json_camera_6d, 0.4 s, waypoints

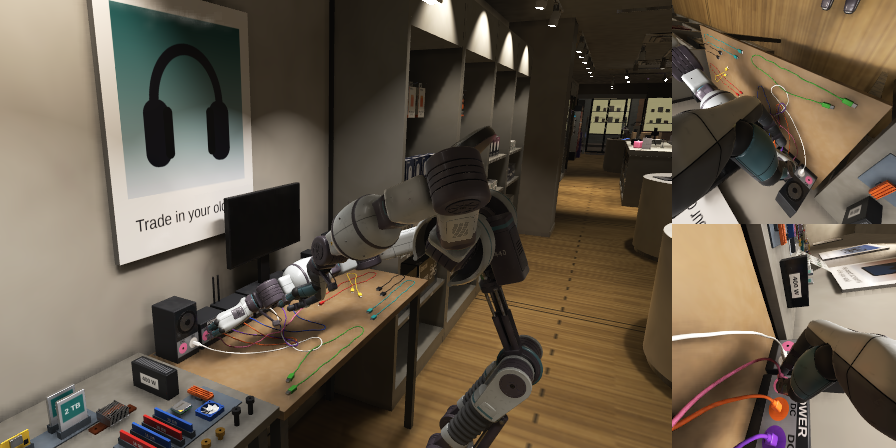R -433 390 1648, -68 54 50, -55 7 -83, 0, tips 19 44 153, 25 70 155, 9 56 78. L -143 242 1401, -83 52 19, -41 -35 -84, 17, tips 21 -32 153, 23 -84 155, 9 -55 93. Base. Camera 835, 1 -97 -24
{"right": {"position": [-0.433, 0.390, 1.648], "rotation": [0.486, 0.839, -0.245, -0.548, 0.074, -0.833], "gripper": 0.000, "thumb": [0.019, 0.044, 0.153], "index": [0.025, 0.070, 0.155], "middle": [0.009, 0.056, 0.078]}, "left": {"position": [-0.143, 0.242, 1.401], "rotation": [0.370, 0.778, -0.507, -0.411, -0.353, -0.841], "gripper": 0.017, "thumb": [0.021, -0.032, 0.153], "index": [0.023, -0.084, 0.155], "middle": [0.009, -0.055, 0.093]}, "base": [0.000, 0.000, 0.000]}

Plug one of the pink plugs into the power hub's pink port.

{"right": {"position": [-0.438, 0.390, 1.653], "rotation": [0.484, 0.840, -0.244, -0.550, 0.075, -0.832], "gripper": 0.000, "thumb": [0.022, 0.064, 0.146], "index": [0.028, 0.052, 0.148], "middle": [0.009, 0.056, 0.079]}, "left": {"position": [-0.144, 0.243, 1.402], "rotation": [0.371, 0.778, -0.508, -0.411, -0.353, -0.841], "gripper": 0.016, "thumb": [0.021, -0.032, 0.153], "index": [0.023, -0.084, 0.155], "middle": [0.009, -0.055, 0.093]}, "base": [0.000, 0.000, -0.001]}
